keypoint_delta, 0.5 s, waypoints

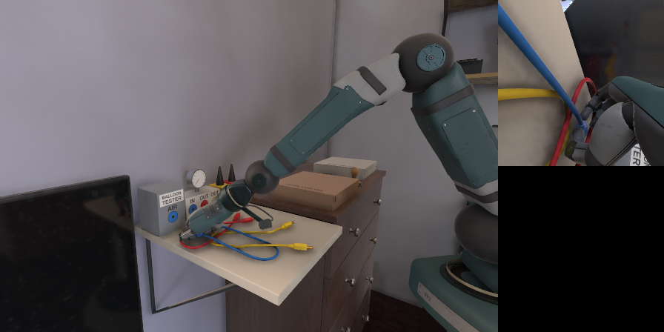R -127 295 597, -32 72 62, -85 7 -53, 6, tips 17 34 107, 18 65 108, 6 44 75. Base. Camera 298, 0 19 98, 100 0 0

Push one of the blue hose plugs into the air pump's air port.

R501499499495500498503500503t501503500i500501500m500500500 B500500500
